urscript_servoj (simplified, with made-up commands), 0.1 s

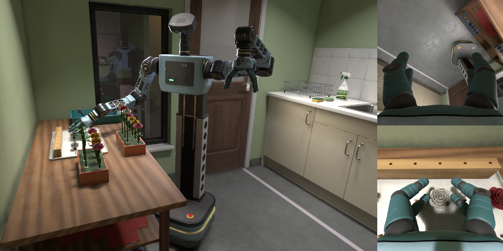R joints -20 29 17 98 -7 -40 140, 449 -565 56, 63 -54 -56, -65 -76 0, 41, tips 19 -28 131, 19 28 131, -19 29 132, -19 -29 131. L joints 126 79 -99 94 -81 116 -73, 406 450 418, 0 0 -100, 0 -100 0, 112, tips 19 66 131, 19 -66 131, -19 -66 131, -19 66 131. Torso joints 750. Base. Camera 1536 712 578, -87 -39 -29, -42 91 3
right: servoj([-0.3470, 0.5027, 0.2966, 1.7078, -0.1184, -0.6995, 2.4378])
right: rq_move(162)
right: set_thumb([0.019, -0.028, 0.131])
right: set_index([0.019, 0.028, 0.131])
right: set_middle([-0.019, 0.029, 0.132])
right: set_ring([-0.019, -0.029, 0.131])
left: servoj([2.2042, 1.3802, -1.7284, 1.6412, -1.4113, 2.0254, -1.2825])
left: rq_move(0)
left: set_thumb([0.019, 0.066, 0.131])
left: set_index([0.019, -0.066, 0.131])
left: set_middle([-0.019, -0.066, 0.131])
left: set_ring([-0.019, 0.066, 0.131])
set_torso([0.750])
set_base([0.000, 0.000, 0.0000])

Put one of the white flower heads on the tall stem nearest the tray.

right: servoj([-0.3628, 0.5201, 0.3135, 1.7611, -0.0852, -0.7440, 2.4223])
right: set_thumb([0.019, -0.029, 0.131])
right: set_index([0.019, 0.028, 0.132])
right: set_middle([-0.019, 0.025, 0.131])
right: set_ring([-0.019, -0.025, 0.131])
set_base([0.000, 0.000, -0.0001])
